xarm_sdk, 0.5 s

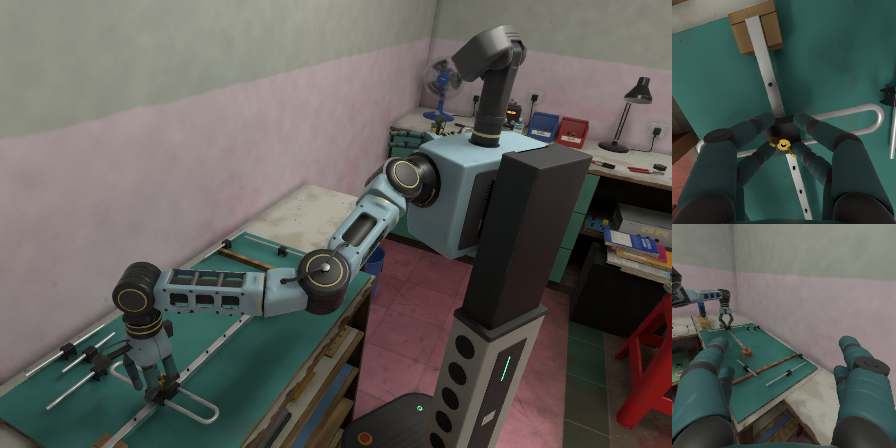R 385 -79 368, 19 98 -7, 98 -18 12, 112, tips 19 -66 131, 19 66 131, -19 66 131, -19 -66 131. L 98 744 100, 0 -1 -100, 96 28 0, 18, tips 19 17 131, 19 -17 131, -19 -17 131, -19 17 131. Base. Camera -584 862 804, 71 -53 -47, -56 -83 9
right.set_servo_cartesian([385.1, -78.6, 368.3, 121.5, -82.1, 137.9])
right.set_gripper_position(850)
right.move_thumb(18.6, -65.8, 131.2)
right.move_index(18.6, 65.7, 131.2)
right.move_middle(-18.6, 65.7, 131.2)
right.move_ring(-18.6, -65.7, 131.2)
left.set_servo_cartesian([97.8, 743.6, 100.4, -179.8, 0.2, 106.0])
left.set_gripper_position(138)
left.move_thumb(18.6, 17.1, 130.8)
left.move_index(18.6, -17.3, 131.3)
left.move_middle(-18.6, -16.9, 131.0)
left.move_ring(-18.6, 17.2, 131.4)
base.move(0.0, 0.0, 0.0)

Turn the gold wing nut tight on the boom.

right.set_servo_cartesian([384.8, -78.6, 368.5, 120.9, -82.1, 138.5])
left.set_servo_cartesian([114.5, 739.9, 100.1, -180.1, 0.3, 46.9])
left.set_gripper_position(135)
left.move_middle(-18.6, -16.4, 131.0)
left.move_ring(-18.6, 16.7, 131.0)
base.move(-0.1, 0.0, 0.0)
